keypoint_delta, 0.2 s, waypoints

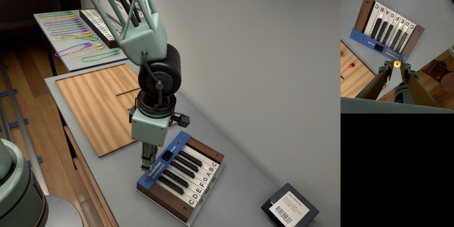R 12 595 406, 0 100 3, -22 3 -97, 25. Base. Camera 732, 9 69 72, 99 -13 0

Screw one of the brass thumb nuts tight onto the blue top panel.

R499518481497502486500499500 B500500500
